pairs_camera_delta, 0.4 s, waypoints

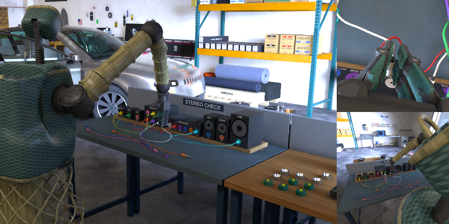R -33 70 2531, 0 98 21, -67 -16 73, 11. Camera 711, 1 -98 -22

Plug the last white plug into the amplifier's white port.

position x=+0 y=+20 z=+7 rotation rx=+0.3 ry=-5.4 rz=-1.1 grip=-11
